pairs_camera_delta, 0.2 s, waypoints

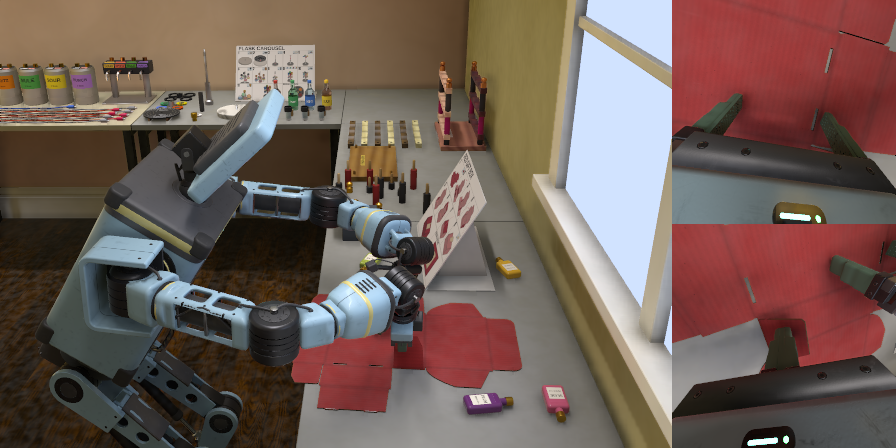R 153 280 1679, 6 71 71, 10 -71 70, 0. L 114 236 1858, -38 82 43, 12 -42 90, 110. Base. Camera 1010, -2 -91 -42

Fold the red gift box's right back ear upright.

R: position x=+4 y=+17 z=+26 rotation rx=-2.0 ry=-0.2 rz=+0.5 | L: position x=-2 y=+13 z=+7 rotation rx=+0.1 ry=-0.4 rz=+0.2 grip=+1 | base forward=+0 left=+0 turn_left=+0.0
